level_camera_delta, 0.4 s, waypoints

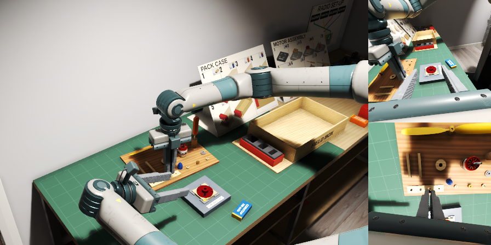R -14 785 882, 1 100 -1, 91 0 42, 5. L 7 698 724, 71 37 60, 65 0 -76, 70. Base. Camera 835, 3 56 83, 100 -5 0

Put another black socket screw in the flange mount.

R500494500500500500499 L500500500 B500500500
